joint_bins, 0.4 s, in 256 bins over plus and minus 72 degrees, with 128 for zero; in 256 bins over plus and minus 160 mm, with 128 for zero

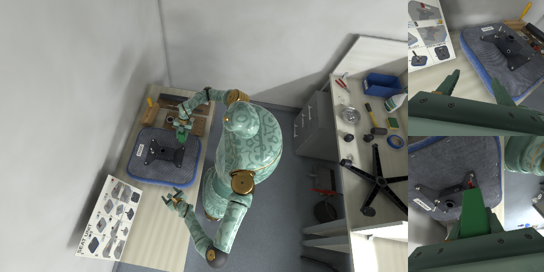R joints 38 41 -38 131 106 -116 27, 366 -128 255, 11 41 -91, -97 24 -1, 42. L joints 80 71 -114 124 26 -19 -128, 420 208 186, 52 -56 -64, -74 -67 -1, 72. Torso joints 394. Base. Camera 263 524 1517, -3 -47 -88, -100 -2 4

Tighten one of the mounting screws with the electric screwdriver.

124 127 128 126 123 130 124 77 128 128 128 128 128 128 128 167 128 128 128 128
